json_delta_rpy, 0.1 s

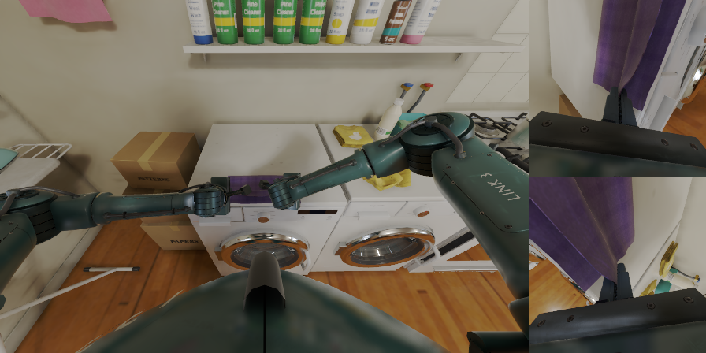R 535 -121 879, 67 -37 -64, 69 -1 73, 2. L 517 127 881, 73 -5 -69, -69 0 -73, 2. Base. Head 0 45. Camera 111 0 1362, 71 0 -71, 0 -100 0

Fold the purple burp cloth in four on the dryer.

{"right": {"position": {"x": -2.3, "y": 0.0, "z": -2.0}, "rotation": {"roll": 0.0, "pitch": -1.3, "yaw": 0.1}, "grip": 0.00}, "left": {"position": {"x": -2.1, "y": -0.3, "z": -1.8}, "rotation": {"roll": -0.1, "pitch": -1.3, "yaw": 0.0}, "grip": 0.00}}
